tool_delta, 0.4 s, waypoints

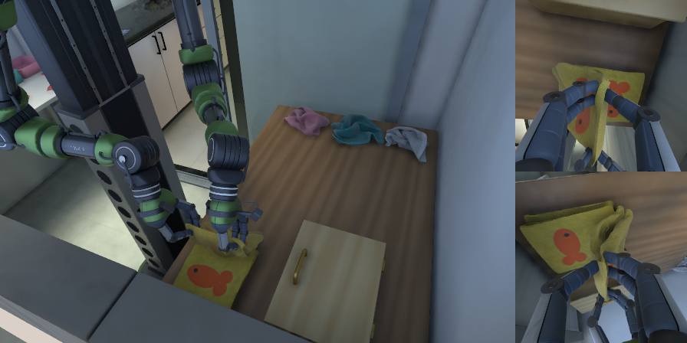R -219 650 481, 45 89 9, 36 -27 89, 4, tips 0 -10 143, 12 11 146, -12 11 146. L -100 649 433, 9 99 -5, -37 -2 -93, 3, tips 0 9 143, 12 -11 146, -12 -12 145. Base. Camera 813, -5 69 72, 100 7 0

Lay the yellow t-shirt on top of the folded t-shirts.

R517425532524500490496t500513494i500488495m500488495 L491561556482501498497t500486493i500514494m500510496 B500500500
